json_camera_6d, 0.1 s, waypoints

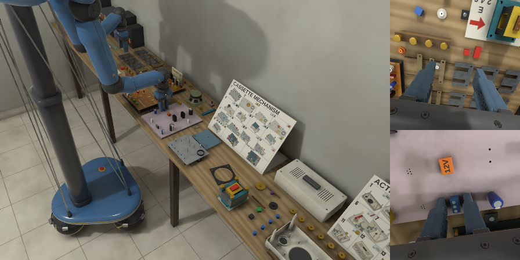R -182 -128 1744, -4 75 66, -81 36 -46, 28. L -464 -533 1941, -5 76 65, -57 -55 60, 60. Base. Camera 1068, 4 -76 -65
{"right": {"position": [-0.182, -0.128, 1.744], "rotation": [0.585, 0.552, -0.595, -0.810, 0.359, -0.463], "gripper": 0.028}, "left": {"position": [-0.464, -0.533, 1.941], "rotation": [-0.818, 0.346, -0.460, -0.573, -0.555, 0.603], "gripper": 0.060}, "base": [0.000, 0.000, 0.000]}

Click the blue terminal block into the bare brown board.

{"right": {"position": [-0.182, -0.128, 1.744], "rotation": [0.585, 0.550, -0.596, -0.810, 0.358, -0.465], "gripper": 0.000}, "left": {"position": [-0.464, -0.532, 1.940], "rotation": [-0.821, 0.343, -0.456, -0.569, -0.557, 0.605], "gripper": 0.060}, "base": [0.000, 0.000, 0.000]}
